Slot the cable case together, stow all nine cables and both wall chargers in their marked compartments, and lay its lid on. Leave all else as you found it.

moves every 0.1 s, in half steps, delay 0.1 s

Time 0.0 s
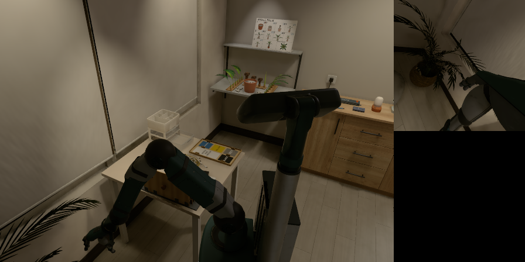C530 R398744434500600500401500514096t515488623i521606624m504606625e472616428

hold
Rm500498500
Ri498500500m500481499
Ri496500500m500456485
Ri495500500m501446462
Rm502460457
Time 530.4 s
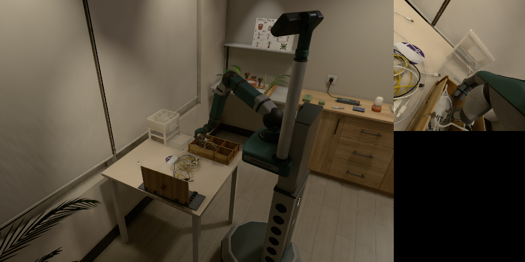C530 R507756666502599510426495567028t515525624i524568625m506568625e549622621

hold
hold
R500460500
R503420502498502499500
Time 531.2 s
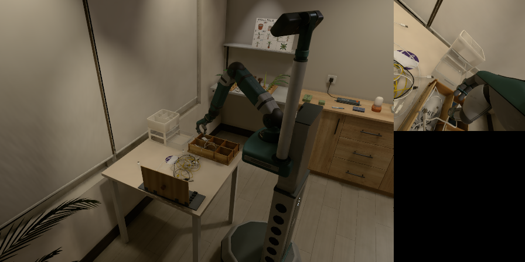C530 R512738667509600500430507572028t515525624i524568625m506568626e556608616

R601478540441538466500
R600482539443536467500
R566488527462524478500
R530494513
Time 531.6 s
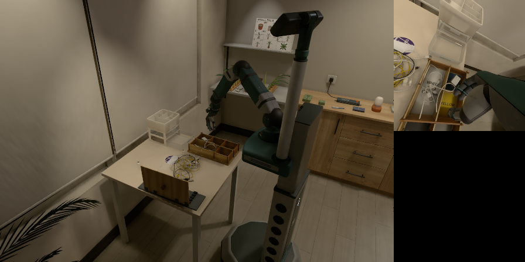C530 R532733674525587457456550575028t515525624i524568625m506568626e565609623

hold
hold
hold
hold
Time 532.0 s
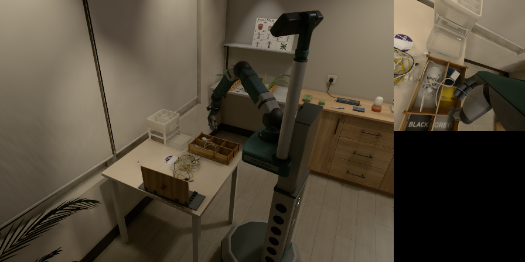C530 R533733674525586456457551575028t515525624i524568625m506568626e566609624

R500502500
R499502502
hold
hold
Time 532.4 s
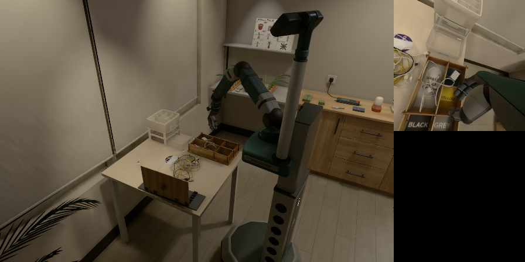C530 R533733674525586456457551575028t515525624i524568625m506568626e566610624

hold
R482514494521476508500m500499500
R464526491542450515500t500504499i499498499m500497499
R455532486555438516500t500502500i500498500m500498500
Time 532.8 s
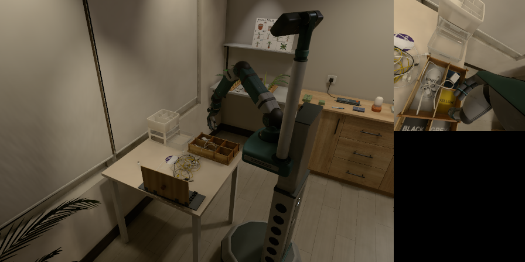C530 R531735674526590466448543574027t515525624i524568625m506568625e565609623

R455534486558440515500t500505499i500498499m500498499
R463546488553450512500t501509498i500495499m500496498
R472556493543462509500t500498500i500501500m500501500
R487560499528480504500t500501500i500499500m500499500
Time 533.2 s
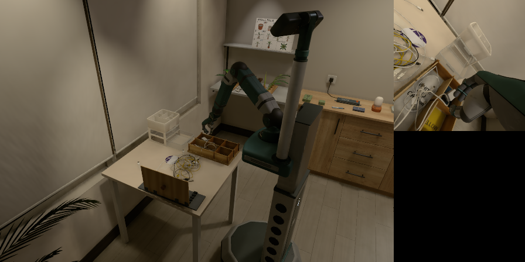C530 R522745674521596516418509556017t516532623i524564624m506564624e559611621

R498556503t499495501i500503501m500502501
R502536504t500503500i500499500m500499500
Rt500498501i500501501m500501501
Rt500498501
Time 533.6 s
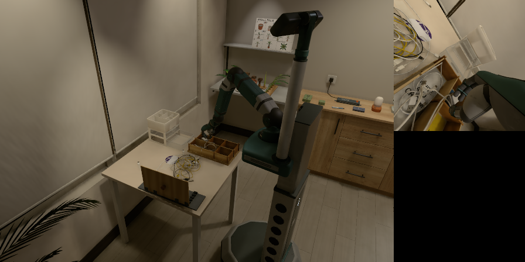C530 R522753675520596521416506554020t515531624i524565625m506565625e557618624

hold
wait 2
R499498497
hold
hold
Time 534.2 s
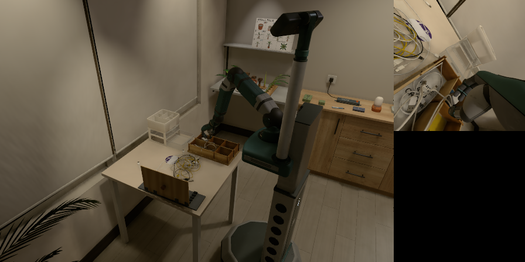C530 R522752674520596521416506554023t515528624i524566626m506566625e557618624

hold
R502516504
R503530506
R504536509500502500500
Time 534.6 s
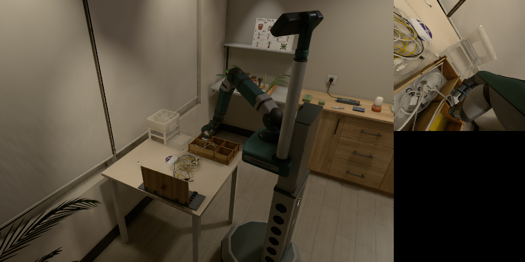C530 R522754675520596521416506554023t515528624i524566626m506566625e557618624

R503528506
R503516502
hold
hold
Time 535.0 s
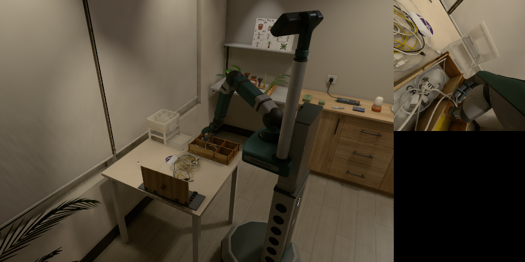C530 R522759676520596521416505554023t515528624i524565626m506566625e556623626

hold
hold
hold
Rt500505500i500495500m500495500
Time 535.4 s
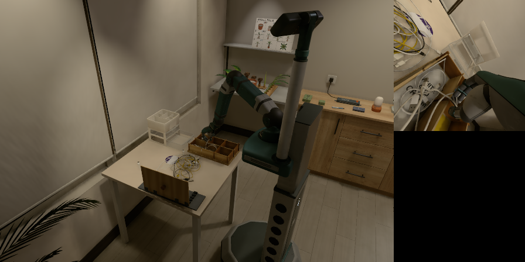C530 R522759676520596521416505555022t515528624i523565625m506566625e556623626

hold
Rt500505500i500494500m500495500
R502502501t500504500i500494500m500495500
Rt500504500i500494500m500495500
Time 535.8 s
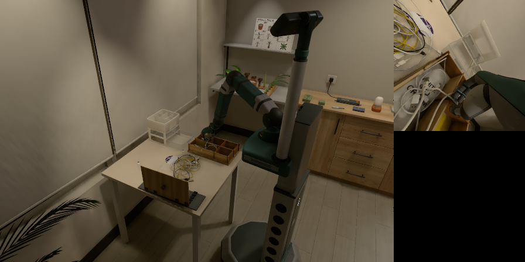C530 R523759676520596521416505554012t515533624i524560626m506560626e556624627

Rt500504500i500494500m500494500
Rt500504500i500493500m500494500
Rt500504500i500493499m500494500
Rt500505500i500493498m500494499
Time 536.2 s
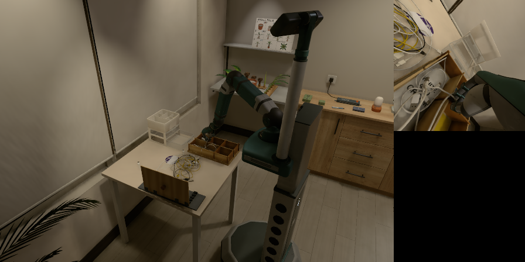C530 R523759676520596521416506554000t516538625i524551626m506552626e556624627

Rt499505500m500494500
Rt500506500m500495499
Rt500508499
Rt500507498i499499500m499495498
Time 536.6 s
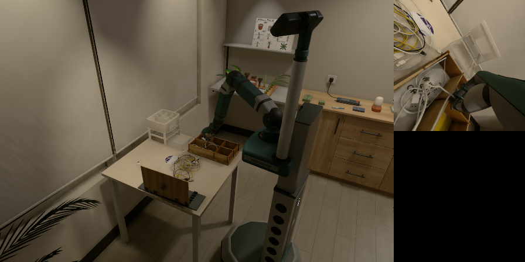C530 R523759676520596521416506554000t515539626i524549625m507550627e556624627

Rt501513495i498496499m498491496
Rt502518492i497493497m498489494
Rt502520492i498493497m499489494
hold
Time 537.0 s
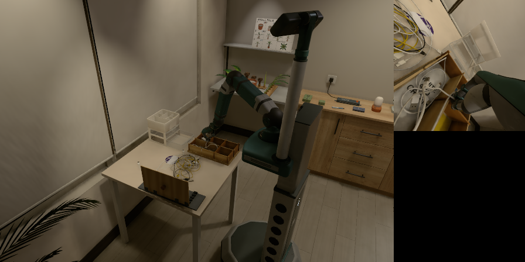C530 R522759676520596521416505554000t514541625i523547624m507549626e556624627

hold
hold
Rt502516494i498497498m497491495
Rt502514495i498498499m497492496
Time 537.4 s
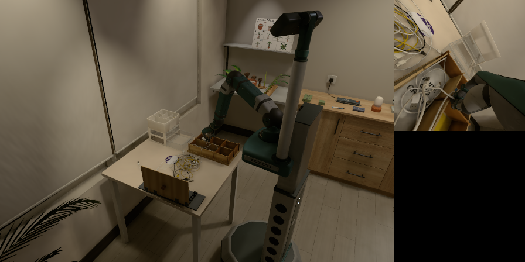C530 R523759676520596521416506554000t514541625i523546624m508549626e556624627

Ri499497499
R500498500t502512496i499498499m498493496
R500494500t502509497i500499500m499494497
R500488500t502510497
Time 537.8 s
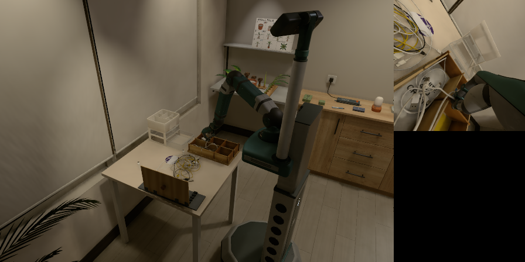C530 R523759676520596521416506554000t514541625i523546624m506549626e556624627

R500478500m499493497
R500472500i499498499
R500470500t502511497
R500470500i499498499
